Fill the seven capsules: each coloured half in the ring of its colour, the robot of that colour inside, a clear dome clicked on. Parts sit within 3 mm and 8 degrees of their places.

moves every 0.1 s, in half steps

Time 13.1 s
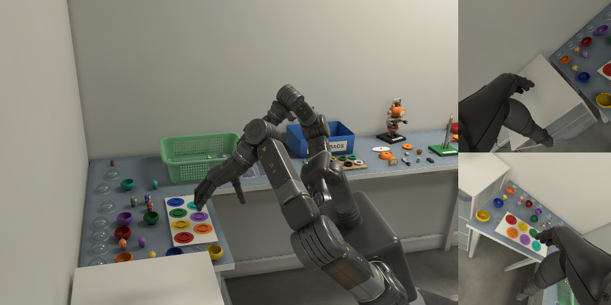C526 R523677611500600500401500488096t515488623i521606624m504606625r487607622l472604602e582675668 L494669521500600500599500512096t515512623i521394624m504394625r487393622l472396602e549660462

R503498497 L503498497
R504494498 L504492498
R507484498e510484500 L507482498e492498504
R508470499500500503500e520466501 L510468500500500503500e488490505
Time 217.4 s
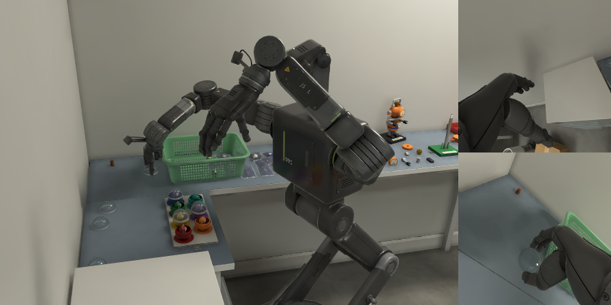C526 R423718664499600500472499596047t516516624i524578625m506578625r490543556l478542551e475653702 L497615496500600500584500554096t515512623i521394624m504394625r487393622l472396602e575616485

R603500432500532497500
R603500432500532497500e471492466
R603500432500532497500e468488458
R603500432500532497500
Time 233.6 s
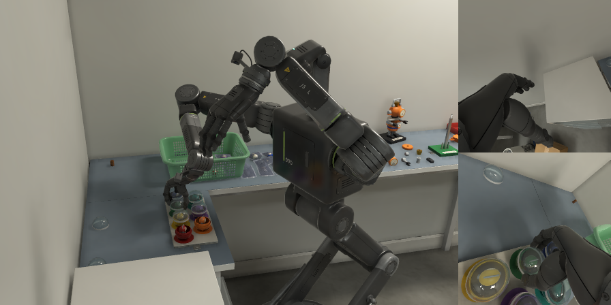C526 R452731621502600500416502554052t515512624i524579625m506579625r490541563l479539557e461651678 L497615496500600500584500554096t515512623i521394624m504394625r487393622l472396602e574616485

R503496500t501511499i499497500m500497499r500500501l500500501
Rt500501500i500504500m500504500r500500502l500500502
R501494498t500493500i500509500m500508500r500499505l500500502
R500494500t500492500i500509500m500508500r500500502l500500502
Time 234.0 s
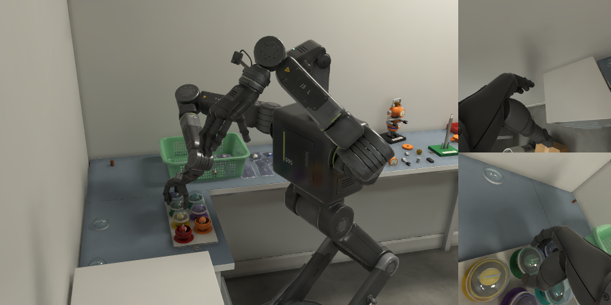C526 R452731621502600500416502554056t515512624i524583625m506583625r490540565l479539558e461651678 L497615496500600500584500554096t515512623i521394624m504394625r487393622l472396602e574616485

Rt500492500r500500501
R502492501t500497500i500502500
R500480500r500500501
R494464498
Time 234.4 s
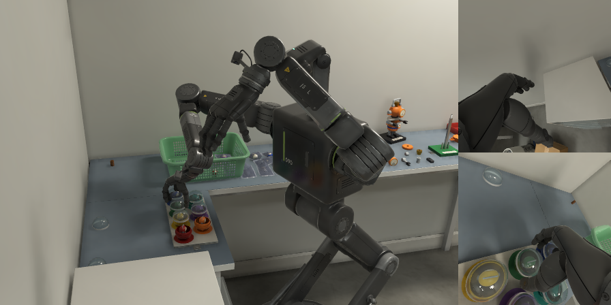C526 R451728621502600500416502554068t515505624i524589625m506589625r490540566l478539559e461650679 L497615496500600500584500554096t515512623i521394624m504394625r487393622l472396602e574616485

R472454493500500503500
R449450486
R423464480e496478489
R408482476e492482478
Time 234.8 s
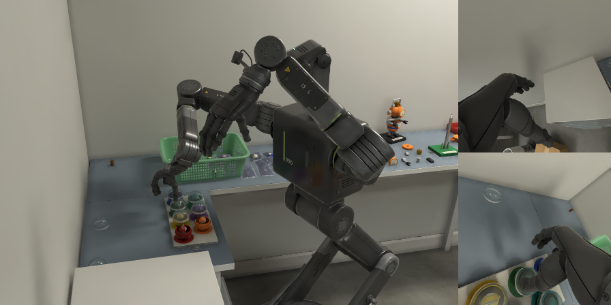C526 R442721619501600500416501554068t515505624i524589625m506589625r490540566l478539559e461646679 L497615496500600500584500554096t515512623i521394624m504394625r487393622l472396602e574616485

R400494474
R400498474
R400498474
R400498474
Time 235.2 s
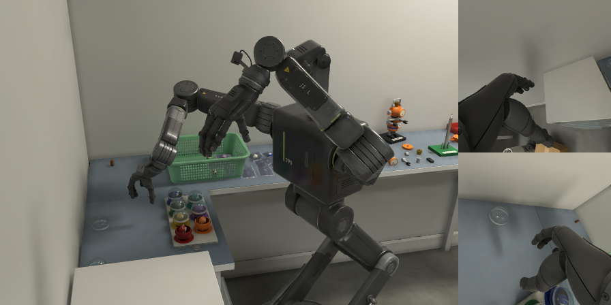C526 R419721613502600500416502554068t515505624i524589625m506589625r490540566l478539559e459645673 L497615496500600500584500554096t515512623i521394624m504394625r487393622l472396602e574616485

R400496474500500503500
R400496474
R400496474
R400502474
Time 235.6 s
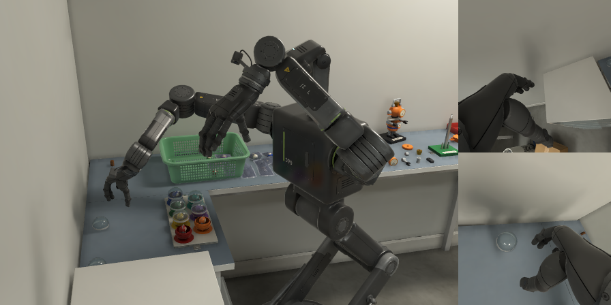C526 R399720608502600500416501554068t515505624i524589625m506589625r490540566l478539559e456647662 L497615496500600500584500554096t515512623i521394624m504394625r487393622l472396602e575616485

R407516475
R417534478500500503500
R446548487
R472550493
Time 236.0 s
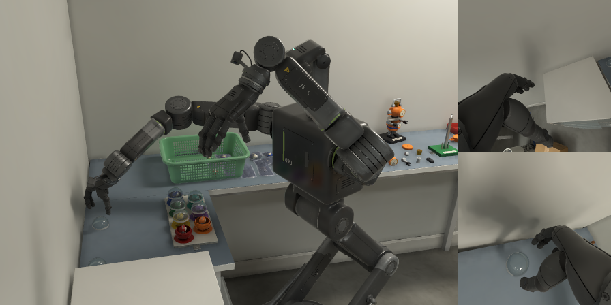C526 R385727604501600501416501554068t515505624i524589625m506589625r490540566l478539559e454653649 L497615495500600500584500554096t515512623i521394624m504394625r487393622l472396602e575616485

R494534498
hold
hold
hold
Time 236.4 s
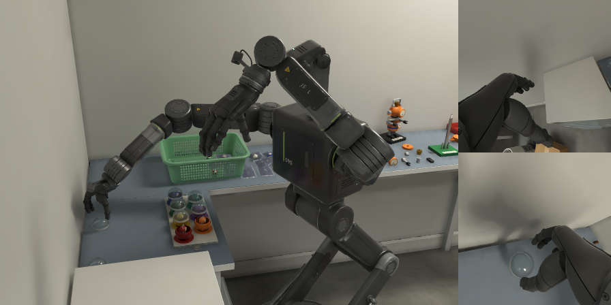C526 R384730603501600500416500554068t515505624i524589625m506589625r490540566l478539559e454655647 L497615496500600500584500554096t515512623i521394624m504394625r487393622l472396602e575616485

hold
R502524501499500502500t500505500i500495500m500495500
R503548503
R504554501i500495500m500495500e500524484
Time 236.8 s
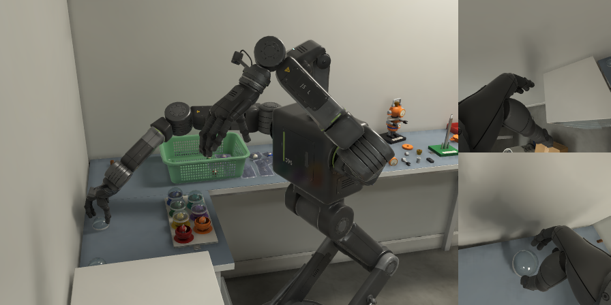C526 R384737604500600500416500554060t515509624i524584625m506584625r490540566l478539559e454658647 L497615496500600500584500554096t515512623i521394624m504394625r487393622l472396602e575616485

R503534500t500504500i500495500m500495500
R503516500t500504500i500495500m500495500
Rt500504500i500495500m500495500
Rt500499500i500499500m500495500
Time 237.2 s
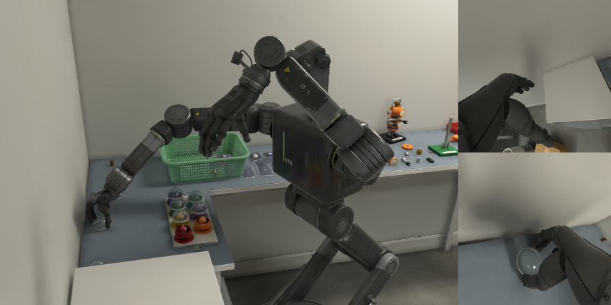C526 R384740604500600500416500554054t515511624i524580626m506580625r490540566l478539559e454660645 L497615496500600500584500554096t515512623i521394624m504394625r487393622l472396602e575616485

Rt501512499i499495499m500495499r500500499
Rt502527495i499488498m500490497r500500497l501500498
R501488498t503538491i499483497m500485496
R503470500r500500497l501501497
R506444499t503536490i498480496m500481495r500500497
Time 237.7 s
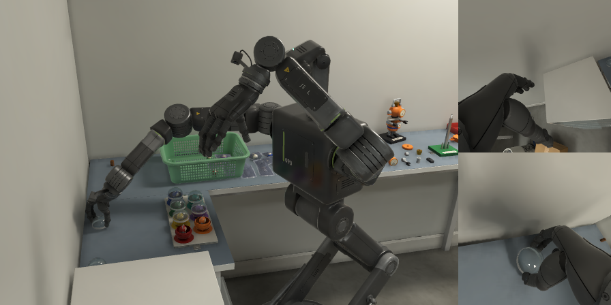C526 R384738603500600500416500554048t515515624i524579625m506579625r490540563l479540557e454658646 L497615496500600500584500554096t515512623i521394624m504394625r487393622l472396602e575616485

R513422500r500500497l500500498
R529412496500502500500i498480496r500500497l500500498
R552414497500504500500
R579436493500506500500r500500497l500501498
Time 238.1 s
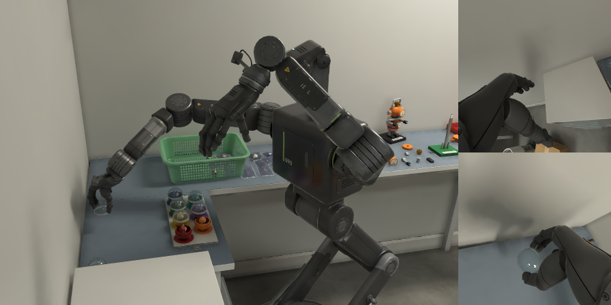C526 R390723603500600500417500555047t515516624i524578625m507578625r490540560l479540554e454649652 L497615496500600500584500554096t515512623i521394624m504394625r487393622l472396602e575616485

R600464492500506500500
R611488491500506500500
R616498492501506498500r500501498l500501498
R615500489501506498500
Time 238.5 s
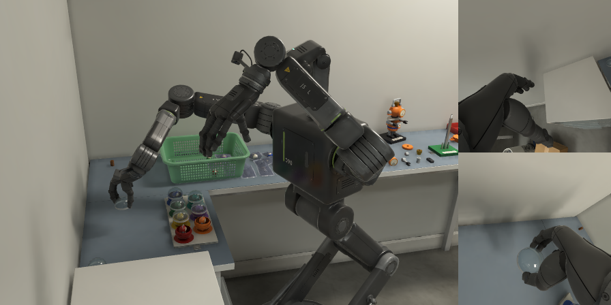C526 R410718602499600500419499558047t515516624i524578625m507578625r490540558l478541553e456645658 L497615496500600500584500554096t515512623i521394624m504394625r487393622l472396602e575616485

R617500490500506497500e502490501
R617500490498506499500r499501499e501490496
R617500490501506498500
R618500489501506498500
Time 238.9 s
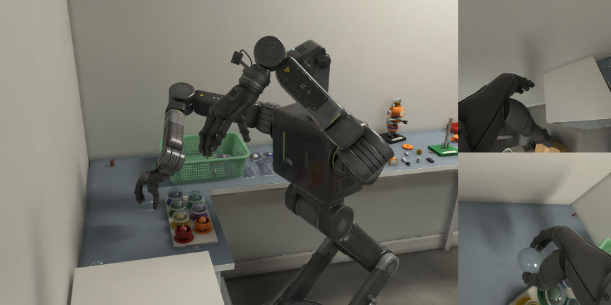C526 R432718600499600499421499561047t515516624i524578625m507578625r490542556l478542551e456643658 L497615496500600500584500554096t515512623i521394624m504394625r487393622l472396602e575616485

R615502489501506498500r500502499
R617500490500508497500
R615500489e497486451
R615502489500506497500e500478438
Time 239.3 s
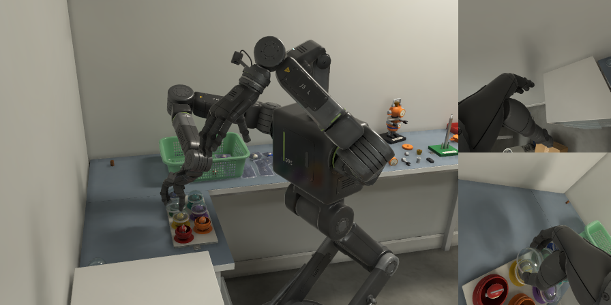C526 R455718598499600500424500565047t515516624i524578625m507578625r490543556l478542551e455643651 L497615496500600500584500554096t515512623i521394624m504394625r487393622l472396602e574616485

R615504489500506500500e504470420 Le500500500
R602512493500506500500e508480418
R575528494501506498500e504498433
R543530499
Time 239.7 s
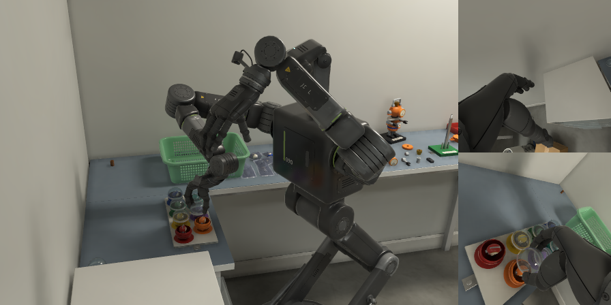C526 R474721596498600500426499568047t515516624i524578625m507578625r490543556l478542551e456639637 L497615495500600500584500554096t515512623i521394624m504394625r487393622l472396602e575615485

R518520500
hold
hold
hold
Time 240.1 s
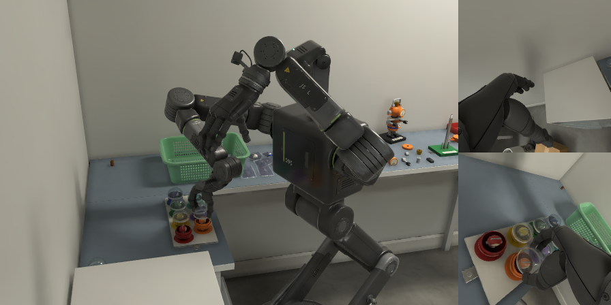C526 R476723596500600500427500568048t515514624i524578625m507578625r490543556l478542551e456640634 L497615495500600500584500554096t515512623i521394624m504394625r487393622l472396602e574616485

R502514501
R503528500499500502500
R502530501500500503500t504537490
R502522501
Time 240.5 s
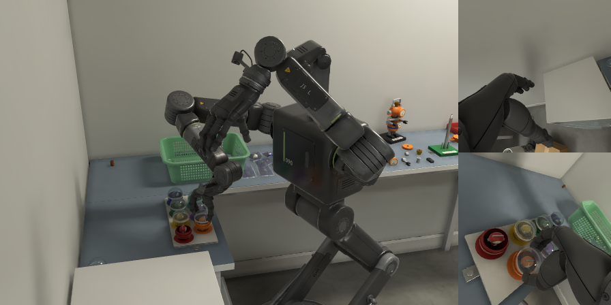C526 R476728596499600500427499568049t515514624i524578625m507578625r490543556l478542551e456643633 L497615495500600500584500554096t515512623i521394624m504394625r487393622l472396602e574616485

R502516501
R503514503
R502508501
hold
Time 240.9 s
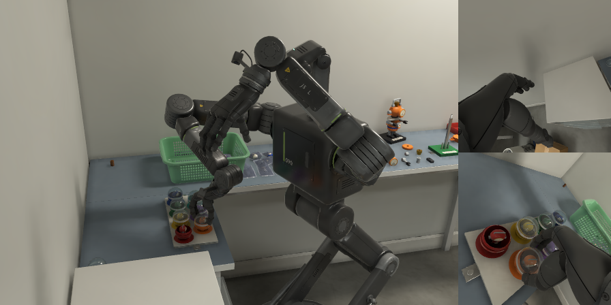C526 R476730596498600500427499568049t515514624i524578625m507578625r490543556l478542551e456645632 L497615495500600500584500554096t515512623i521394624m504394625r487393622l472396602e574616485

hold
hold
R502506501
R502512501
R502518501
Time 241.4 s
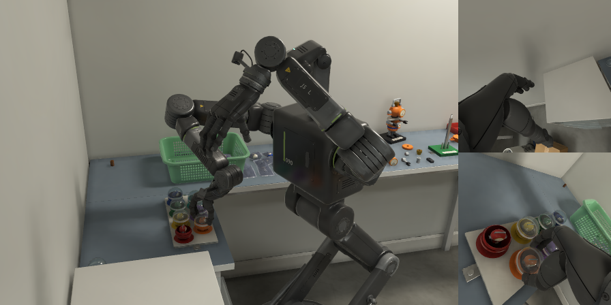C526 R476731596498600500427499568049t515514624i524578625m507578625r490543556l478542551e456646632 L497615495500600500584500554096t515512623i521394624m504394625r487393622l472396602e574616485

R500524503500500500500
R500526503
R502528501
R502528501
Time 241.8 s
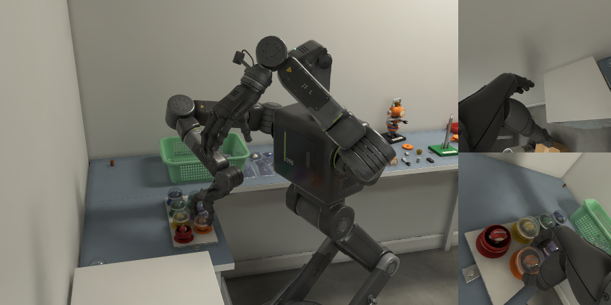C526 R476731596497600500427498568049t515514624i524578625m506578625r490543556l478542551e456646631 L498615496500600500584500554096t515512623i521394624m504394625r487393622l472396602e574616485

R502526501
R502514501
R502504501
R502496501
